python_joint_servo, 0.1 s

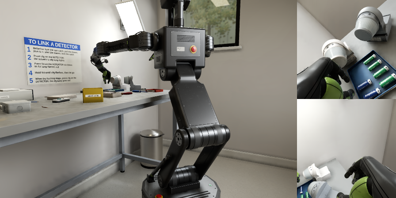R joints 86 38 -73 115 53 -64 108, 519 3 1118, 13 70 -71, 98 -18 0, 23, tips 15 20 124, 16 73 125, 6 43 74, -10 40 66, -21 39 60. L joints 84 46 -91 45 124 -63 -64, 617 367 928, 0 0 -100, -60 80 0, 8, tips 15 -30 124, 15 -63 125, 6 -44 75, -10 -40 66, -21 -39 59. Torso joints 426. Base. Camera -1169 640 988, 93 -34 -12, -34 -94 -1
right.servo_j([1.500, 0.655, -1.275, 2.003, 0.926, -1.123, 1.879])
right.gripper.move(0.023)
right.move_thumb(0.015, 0.020, 0.124)
right.move_index(0.016, 0.073, 0.125)
right.move_middle(0.006, 0.043, 0.074)
right.move_ring(-0.010, 0.040, 0.066)
right.move_little(-0.021, 0.039, 0.060)
left.servo_j([1.467, 0.803, -1.593, 0.789, 2.158, -1.108, -1.115])
left.gripper.move(0.008)
left.move_thumb(0.015, -0.030, 0.124)
left.move_index(0.015, -0.063, 0.125)
left.move_middle(0.006, -0.044, 0.075)
left.move_ring(-0.010, -0.040, 0.066)
left.move_little(-0.021, -0.039, 0.059)
torso.move(0.426)
base.move(0.000, 0.000, 0.000)

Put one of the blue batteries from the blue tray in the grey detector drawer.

right.servo_j([1.500, 0.655, -1.275, 2.002, 0.928, -1.124, 1.878])
left.servo_j([1.464, 0.807, -1.593, 0.799, 2.156, -1.102, -1.111])
left.move_index(0.015, -0.063, 0.126)
left.move_little(-0.021, -0.039, 0.060)
